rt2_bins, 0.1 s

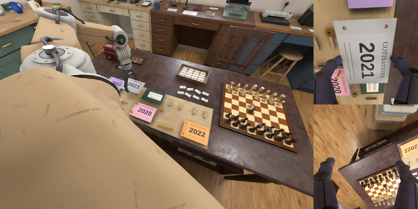R 325 -247 351, 0 0 -100, 0 100 0, 126, tips 0 -74 146, 0 74 147. L 248 572 95, 1 0 -100, 87 49 1, 99, tips 0 59 147, 0 -56 147. Base. Head 52 56. Camera 61 58 634, 34 44 -83, 79 -62 0

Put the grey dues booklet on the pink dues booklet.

0 128 128 128 128 128 128 0 128 128 128 128 128 128 124 111 127 128 128 128 85 128 128 128 128 128 128 128 128 128 128 128
